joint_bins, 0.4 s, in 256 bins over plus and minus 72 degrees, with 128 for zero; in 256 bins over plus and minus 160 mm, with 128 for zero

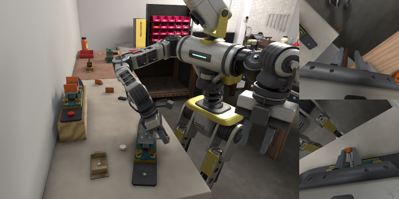R joints 76 10 -90 85 105 -76 -71, 344 83 52, -40 30 -86, 61 79 0, 20. L joints 48 80 -24 116 95 -115 -135, 334 388 216, -1 0 -100, -21 98 0, 34. Torso joints 425. Base. Camera 786 555 514, -55 -72 -42, -81 59 3

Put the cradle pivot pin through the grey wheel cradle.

128 130 129 126 129 126 124 1 128 128 128 128 128 128 128 79 128 128 128 128
